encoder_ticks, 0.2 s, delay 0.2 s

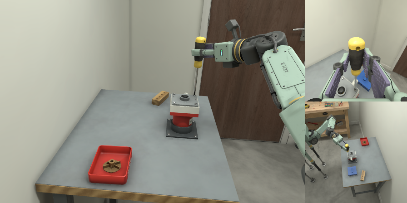R joints -29 109 60 124 117 50 -61, 597 -415 282, 47 -85 -24, -87 -49 1, 32. Torso joints 493. Base. Camera 835 363 473, -10 -90 -43, -100 9 4
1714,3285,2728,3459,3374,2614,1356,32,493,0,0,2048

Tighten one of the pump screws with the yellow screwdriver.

1698,3251,2737,3439,3290,2534,1484,0,493,0,0,2048
